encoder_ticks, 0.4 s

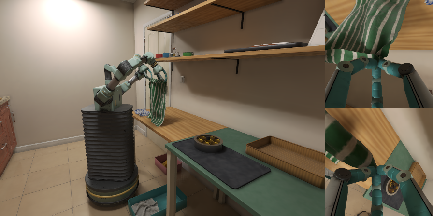R joints 137 23 -98 84 -103 93 -104, 560 -58 433, 58 18 -80, 66 -68 33, 2, tips 0 -13 142, 7 -1 146, -7 -2 145. L joints 129 40 -64 115 -129 142 163, 393 175 431, 57 -8 -82, -60 64 -47, 2, tips 0 6 146, 10 -6 141, -5 -9 146. Torso joints 260. Base. Camera 632 -1552 546, -6 97 -24, 100 7 1
3604,2304,929,3009,880,3107,862,2,0,-13,142,7,-1,146,-7,-2,145,3518,2506,1319,3355,586,3667,3907,2,0,6,146,10,-6,141,-5,-9,146,260,0,0,2048

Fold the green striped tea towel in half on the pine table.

3534,2256,923,2958,863,3055,879,17,0,-1,135,-22,-13,123,20,-11,123,3458,2549,1272,3368,549,3622,3872,15,0,-16,131,-6,3,131,21,12,122,260,0,0,2048
